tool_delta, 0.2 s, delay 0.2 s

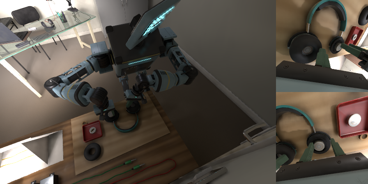R -221 706 376, -1 100 1, -94 0 -35, 54. L -99 701 443, -47 86 -20, -80 -51 -32, 0. Base. Camera 776, -4 78 62, 100 5 0

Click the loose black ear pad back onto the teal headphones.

R576562497499500509556 L501490516503499500501 B500500500
